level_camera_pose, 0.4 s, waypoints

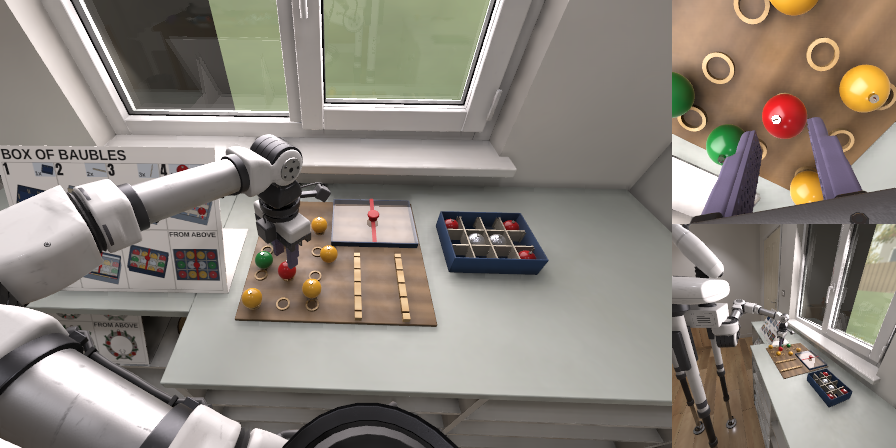R -104 481 388, -5 100 -3, 70 1 -71, 36. Base. Head 16 45. Camera 559, 0 71 71, 100 0 0
R474620347495600497570501429036 B500500500 E500500

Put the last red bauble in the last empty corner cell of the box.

R476620350485594471571489430030
